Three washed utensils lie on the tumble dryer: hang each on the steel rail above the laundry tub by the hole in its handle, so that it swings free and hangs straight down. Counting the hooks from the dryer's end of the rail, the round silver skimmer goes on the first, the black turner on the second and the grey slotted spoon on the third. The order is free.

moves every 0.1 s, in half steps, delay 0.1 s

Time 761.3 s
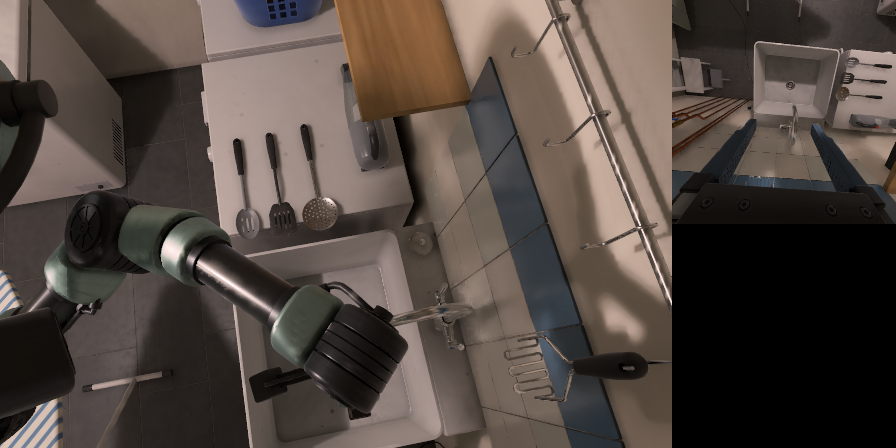C573 R505652252500600500482500598080e444618284

hold
R502504504498498499500
R506508511494496498500
R512516523489492498500
R518528537483488496500
R522536548475484492500
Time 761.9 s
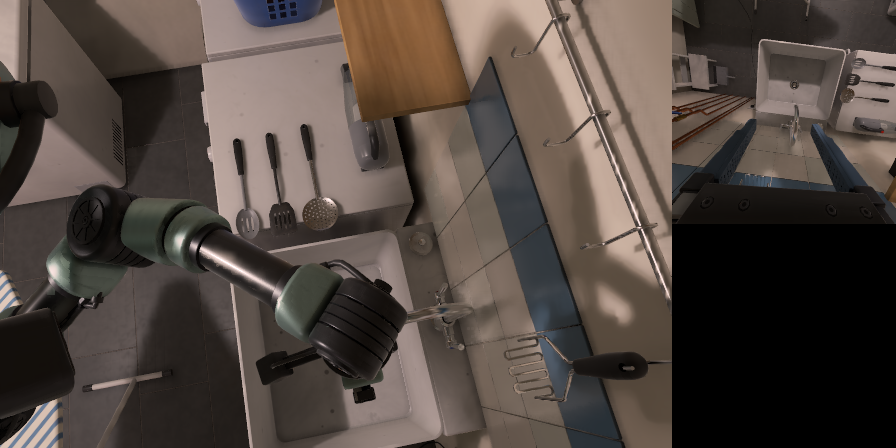C573 R507654255502600494478506597080e443620287

R524542555471482491497
R521544558472480489500
R521542555472480489500
R520540554471480488500
R518540553472478486500
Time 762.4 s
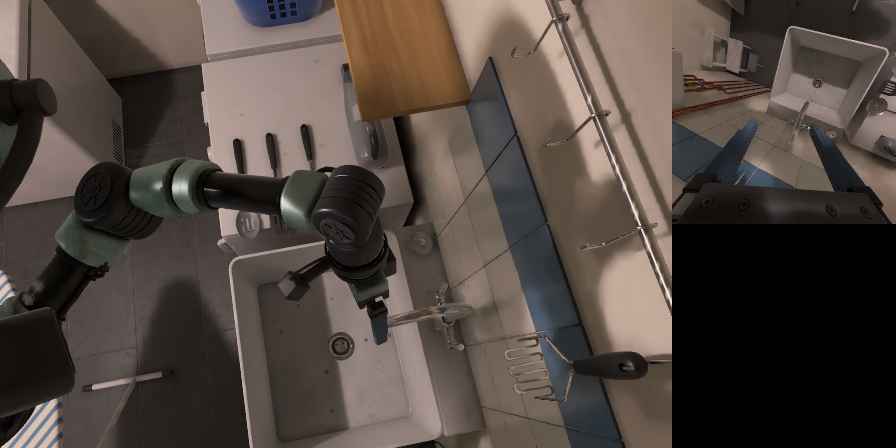C573 R513666270514594469463534586077e436633299

R514540551472478486500
R512538550474478488497
R511536549475478486500
R511536546475476486495
R511534546475476486500
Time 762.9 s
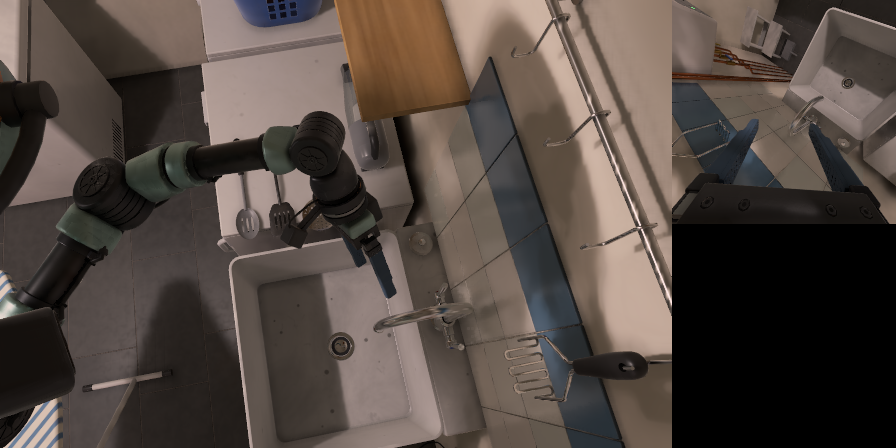C573 R517675283532582452454557567074e426649308

R509532545475478486500
R506532545476476485500
R505532544476476485500
R504530541476476485500
R504530541476476485497
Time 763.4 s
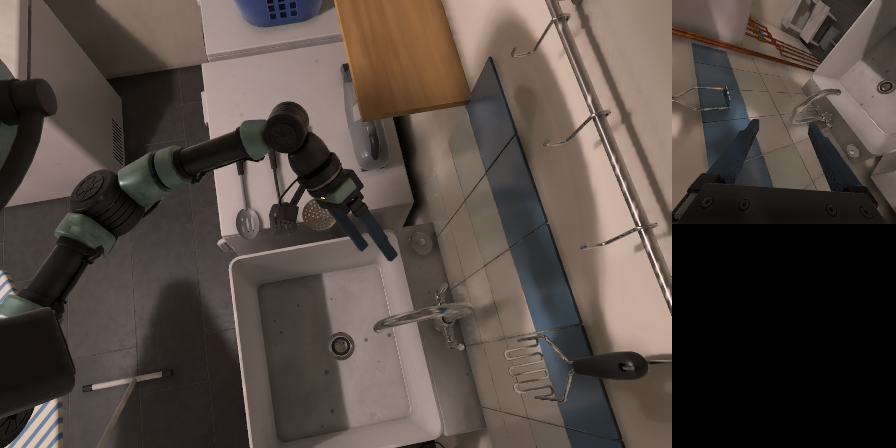C573 R519685295554563444451577540072e415665310

R504528541476476485500
R502528541476474485500
R500526540478474486500
R499524538478474486500
R499524538478474486500
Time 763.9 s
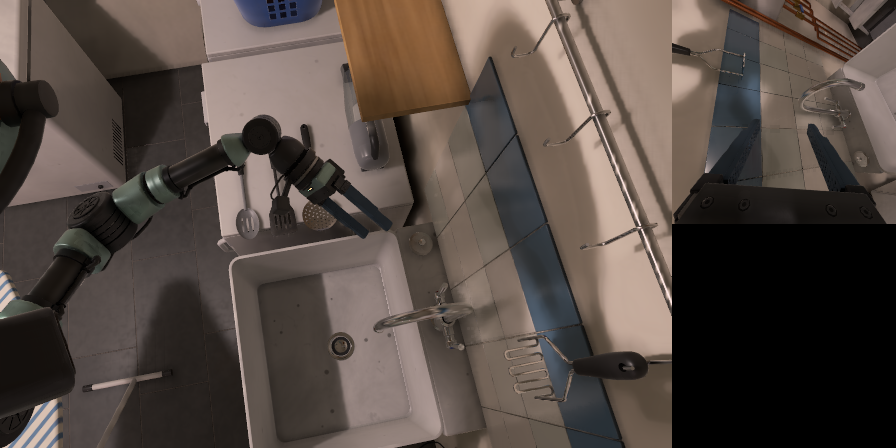C573 R520693308576539449458590506069e406681307

R497524537479474485497
R497524537479474485500
R494524537478474486500
R493524539478472486500
R491524538479472487497
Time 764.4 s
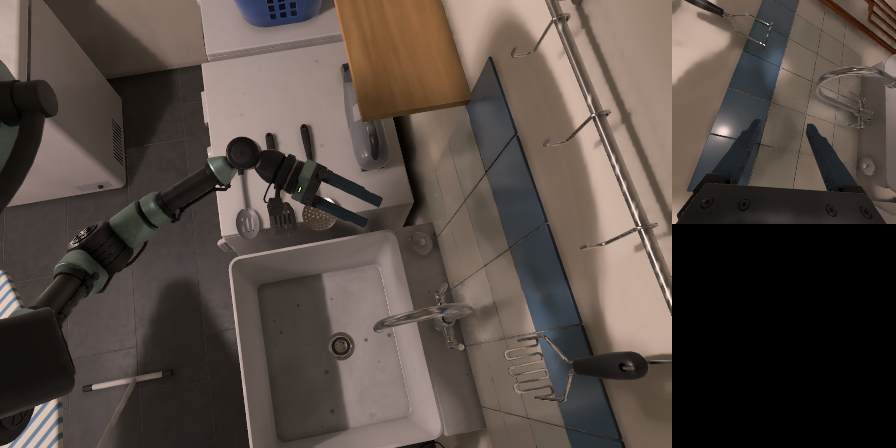C573 R518700318592518464473594477066e399695300

R490524536479472487500
R489524538479472487500
R486524538479472487500
R483524538479472487500
R480526538478472489500
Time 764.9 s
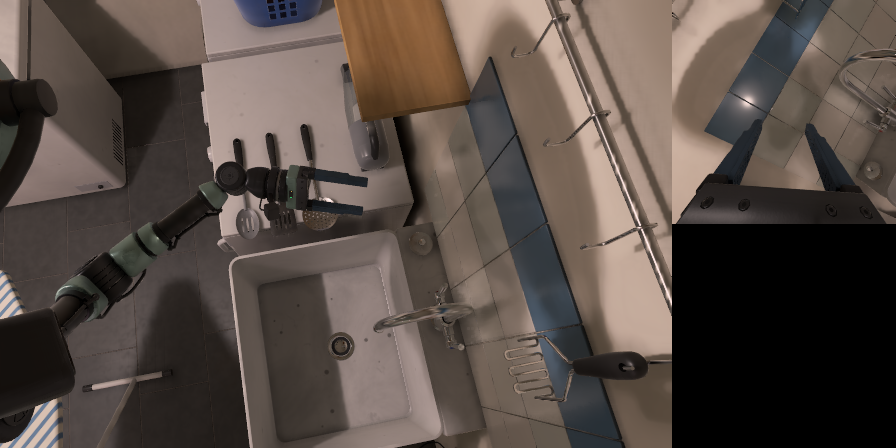C573 R516706328599502485491589456063e395707289

R479526537478472489496
R477526536479472490500
R475528539479470490500
R472530539479470490500
R469532536478472492500
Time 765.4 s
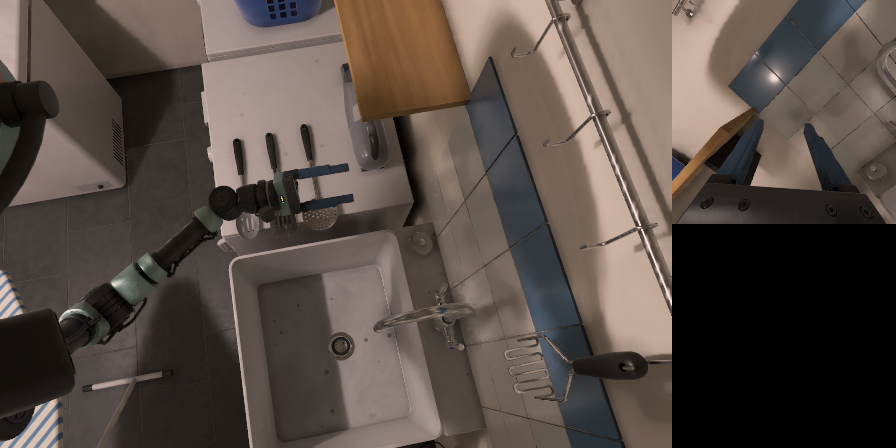C573 R509714339598491517517577438059e393716276

R466534537478470492500
R464536535478470492496
R462536536478470492500
R459536536480470493500
R457538534478470495500
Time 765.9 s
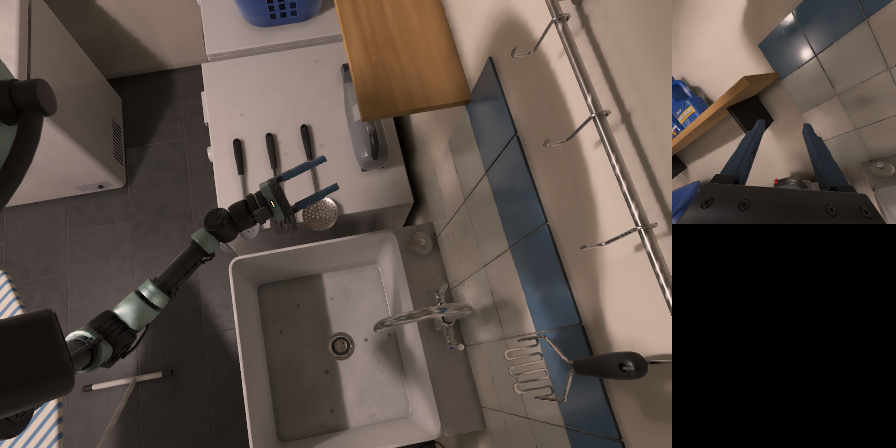C573 R499724350589490545541560432055e394721264

R454540535478470495500
R450542534478470495500
R450544531478472495496
R447544531478470495500
R448544529477470496500
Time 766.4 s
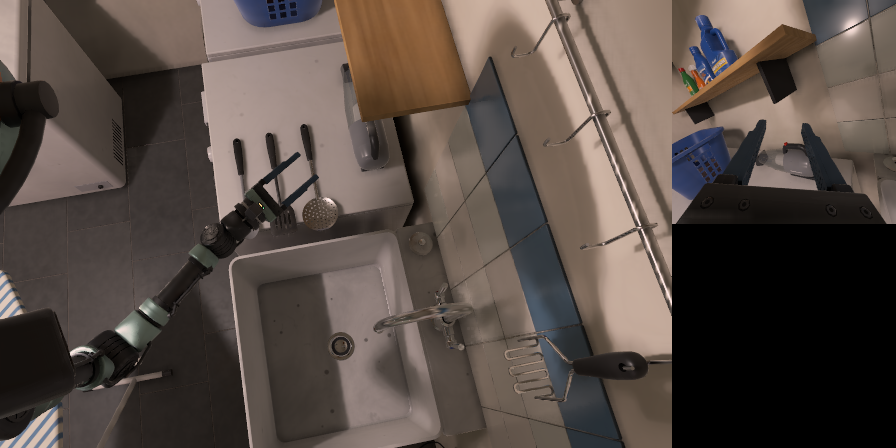C573 R485735359572498569563544436051e395724255

R452538525480474496500
R463530518484480497500
R469524515489484498500
R470524514489484498497e509500489
R463532516486480498500e509500489
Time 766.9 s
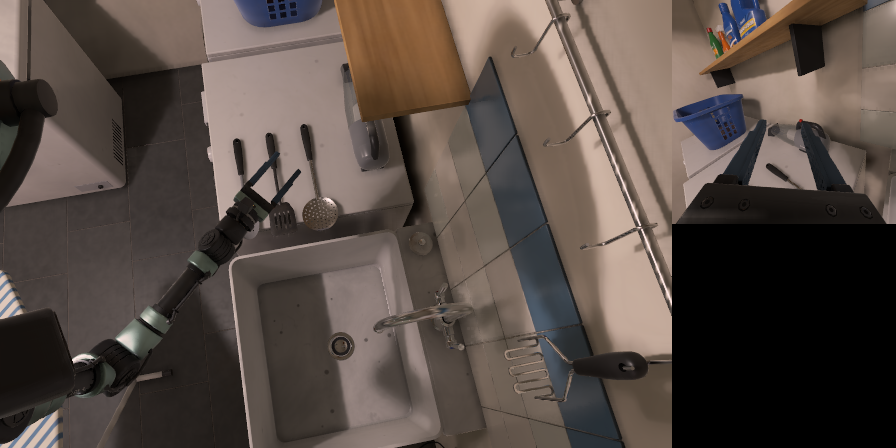C573 R474744365556508582577532444051e396724251

R449544519479472497500e507500492
R438544523477470496500
R439542522479470497500
R441542520479470497500
R445540518477470496497
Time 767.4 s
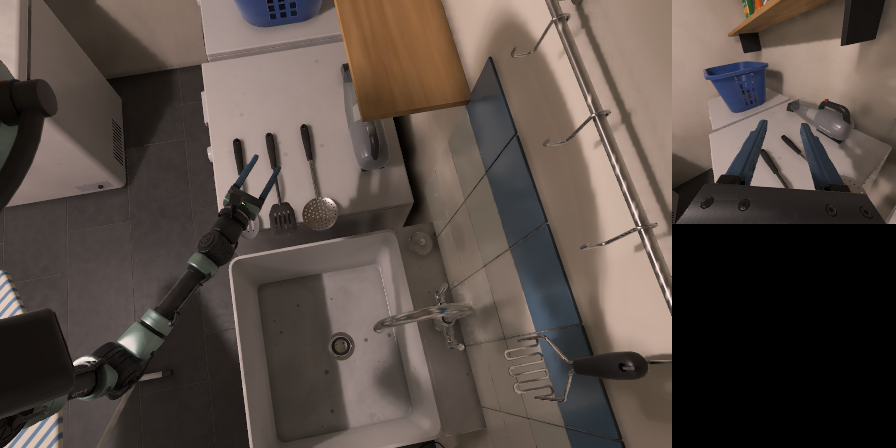C573 R459755370534524591590520461048e397724250

R446540517475470495500
R449538514475472495500
R451536511477472496500
R452532509477472496497
R457530508475472495500
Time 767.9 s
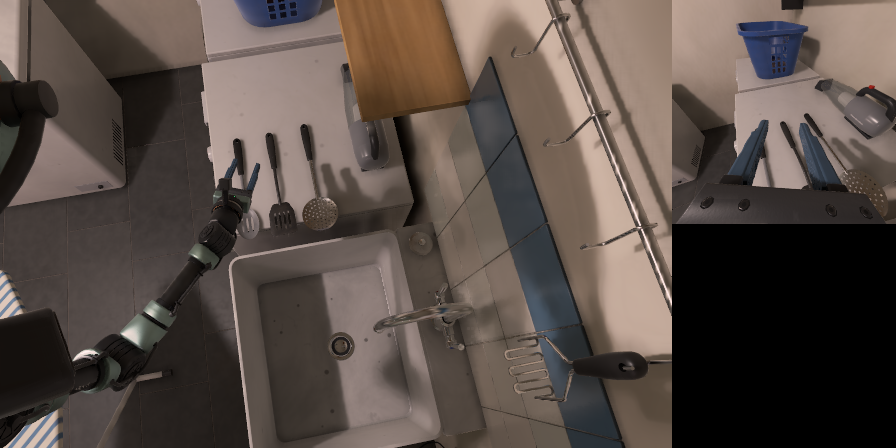C573 R445766374511543589598510484042e399724253

R461526506475472495500
R468524504475472492500
R473520501475474492500
R480516499477476493500
R486510498480480493500
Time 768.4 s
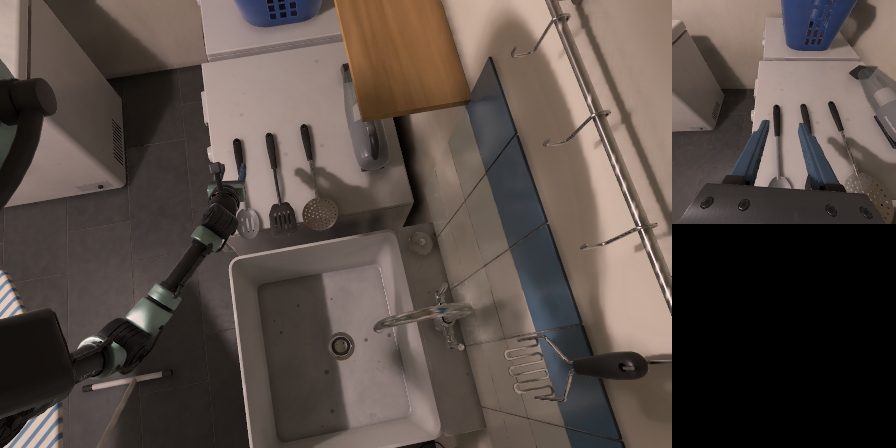C573 R435772375492563577600502508042e402722261

R491506498485486495500
R497504497491492498500
R500502500496496499500
hold
R500500500
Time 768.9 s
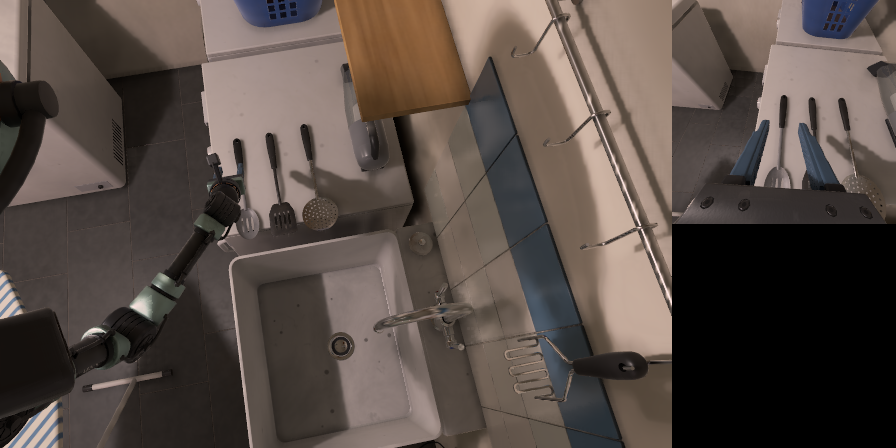C573 R434774375487571570598500518042e404720266

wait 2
R500506500
R500516500e496518502
R500530500e496536502
R500542500e498544499
R500552500e500542500
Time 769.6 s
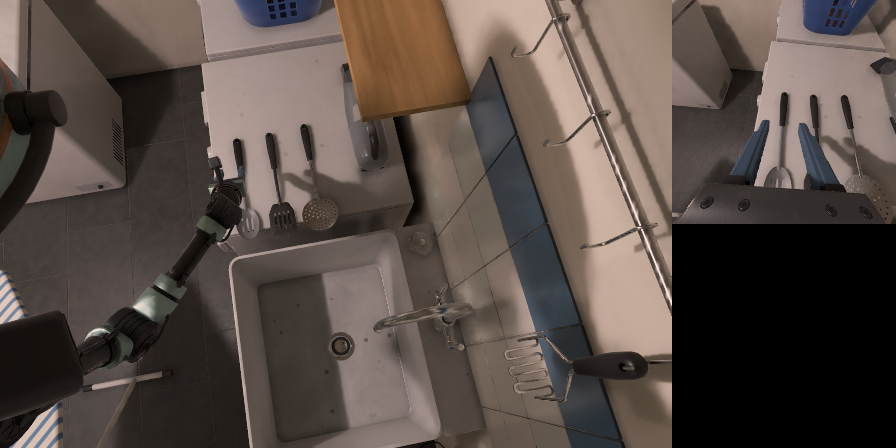C573 R434779375487571570598500518042e404724266

R500552500e500540500
R500542500e500540500
R500538500e500540500
R500540500e500540500
R500540500e500540500
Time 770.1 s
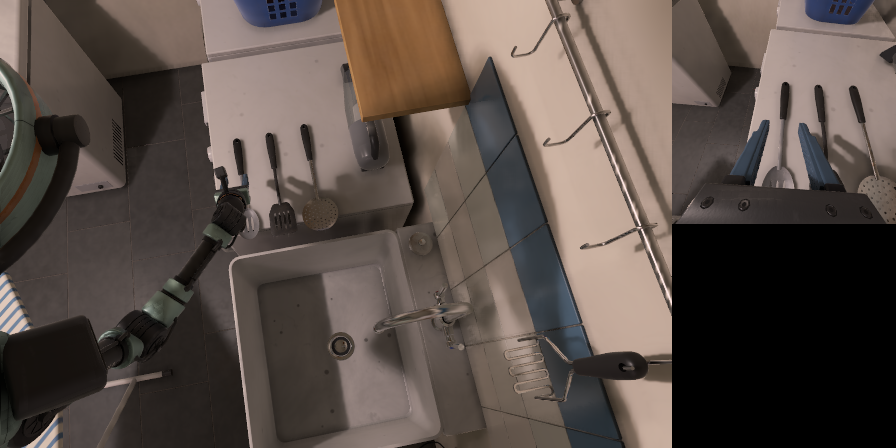C573 R434792375487571570598500518042e404735266

R500540500e500540500
R500538500e500540500
R500536500e500540500
R500528500e500540497
R500514500e500528497
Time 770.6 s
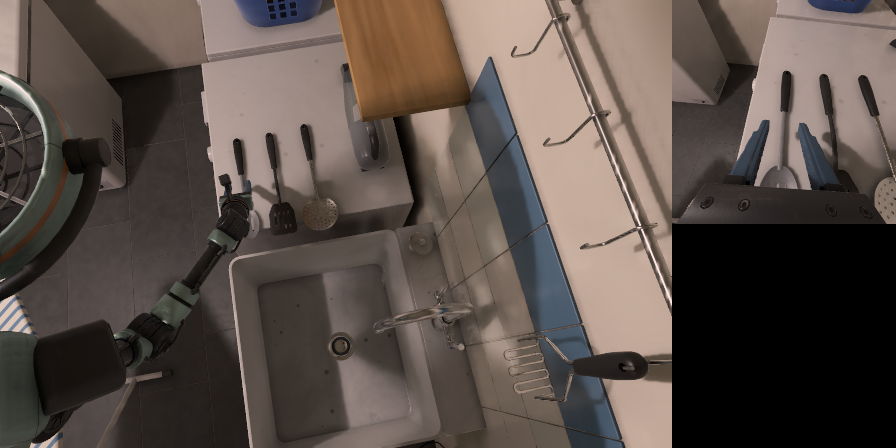C573 R434802375487571570598500518042e404746266

hold
hold
hold
R500502500
hold
R499508504
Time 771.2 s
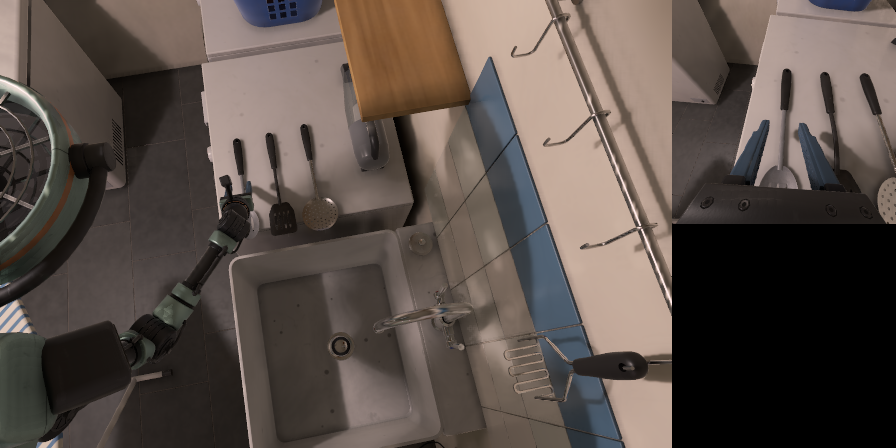C573 R434803375487571570598500518042e404750266

R497518513
R494526519
R493532523
R495534525
R495532525
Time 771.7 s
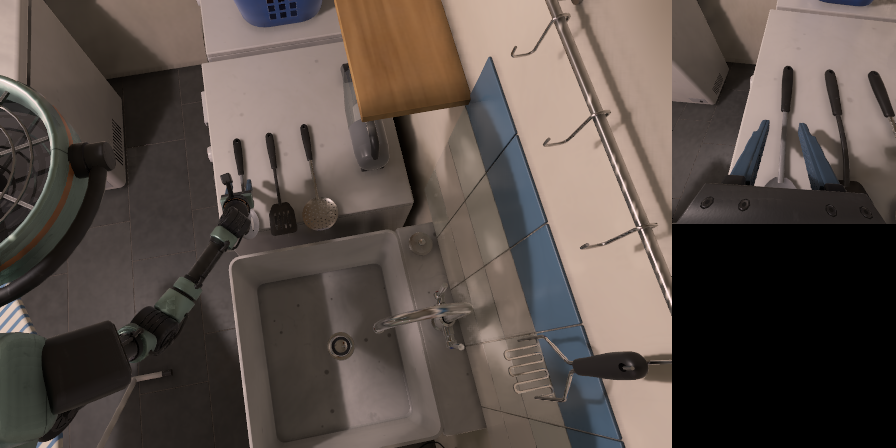C573 R432810379487571570598500518042e405748270

R496530517
R498524511
R499516507
R500512503
R499510502
